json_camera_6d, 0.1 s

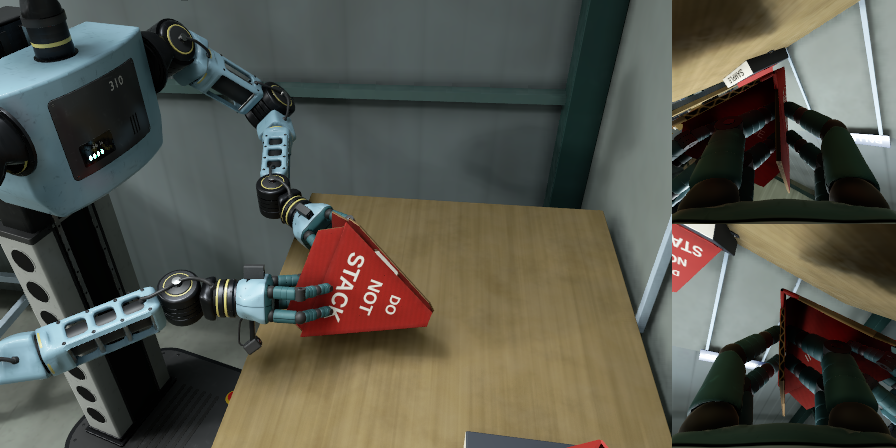R -19 116 917, 100 0 1, -1 -20 98, 0, tips 19 -6 130, 19 6 130, -19 6 130, -19 -7 130. L 30 48 1010, 67 46 -58, 67 -72 20, 0, tips 19 5 130, 19 -8 130, -19 -5 130, -19 8 131. Base. Camera 761, -5 -80 -59
{"right": {"position": [-0.019, 0.116, 0.917], "rotation": [-0.005, 0.980, 0.197, -0.009, -0.197, 0.980], "gripper": 0.000, "thumb": [0.019, -0.006, 0.130], "index": [0.019, 0.006, 0.130], "middle": [-0.019, 0.006, 0.130], "ring": [-0.019, -0.007, 0.130]}, "left": {"position": [0.030, 0.048, 1.010], "rotation": [0.322, 0.518, 0.792, 0.666, -0.719, 0.200], "gripper": 0.000, "thumb": [0.019, 0.005, 0.130], "index": [0.019, -0.008, 0.130], "middle": [-0.019, -0.005, 0.130], "ring": [-0.019, 0.008, 0.131]}, "base": [0.000, 0.000, 0.000]}

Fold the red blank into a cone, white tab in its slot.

{"right": {"position": [-0.018, 0.116, 0.914], "rotation": [-0.011, 0.958, 0.287, -0.015, -0.287, 0.958], "gripper": 0.000, "thumb": [0.019, 0.014, 0.118], "index": [0.019, -0.023, 0.109], "middle": [-0.019, -0.023, 0.109], "ring": [-0.019, 0.024, 0.110]}, "left": {"position": [0.028, 0.050, 1.008], "rotation": [0.351, 0.492, 0.797, 0.651, -0.740, 0.170], "gripper": 0.000, "thumb": [0.019, -0.015, 0.119], "index": [0.019, 0.023, 0.109], "middle": [-0.019, 0.025, 0.109], "ring": [-0.019, -0.025, 0.108]}, "base": [0.000, 0.000, 0.000]}
